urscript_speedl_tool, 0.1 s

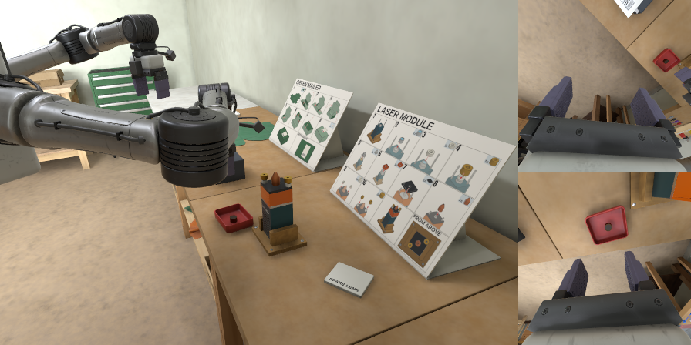R -112 329 798, 1 100 0, 35 0 -94, 60. L -324 165 999, 0 100 0, 78 0 -63, 94. Base. Camera 495, -2 40 91, 100 6 0

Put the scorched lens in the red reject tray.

speedl(in_tool([-0.024, -0.026, -0.135, -0.03, -0.09, 0.00]), a=5) # right
rq_move(0) # right
speedl(in_tool([0.000, 0.000, 0.000, 0.00, 0.00, 0.00]), a=5) # left
rq_move(0) # left
set_base([0.000, 0.000, 0.00])
